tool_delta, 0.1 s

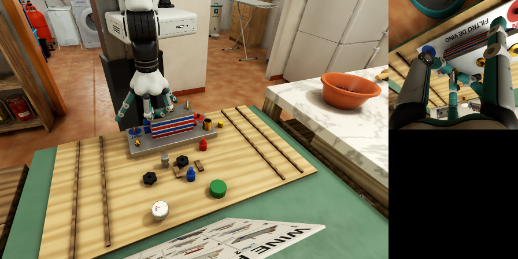R -119 361 515, 0 100 0, 56 0 -83, 17, tips 0 -17 132, 99 -32 141, 10 13 133, -10 13 132, -100 -33 140. Base. Camera 481, 2 63 78, 100 -3 0

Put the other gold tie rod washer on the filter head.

R500500500500500499485t500503498i501499499m500499500r502497498l500500501 B500500500
